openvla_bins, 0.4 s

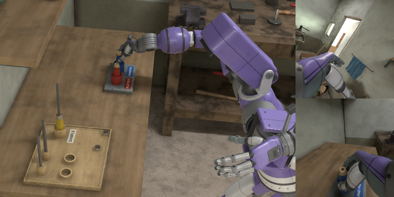R -132 -198 2178, -64 62 45, -3 -61 79, 41, tips 15 19 124, 23 75 125, 6 75 125, -10 41 64. L 206 137 1204, -87 3 50, 42 -48 77, 96, tips 15 12 123, 21 -106 124, 4 -106 125, -13 -107 122. Base. Camera 1291, 6 -79 -61

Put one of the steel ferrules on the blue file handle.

145 98 98 133 121 117 98 128 132 128 128 127 128 128 126 128 128 128 128 128 128 128 128 128 128 255 128 128 128 128 128 128 128 128 128 128 128 128 128 128 128
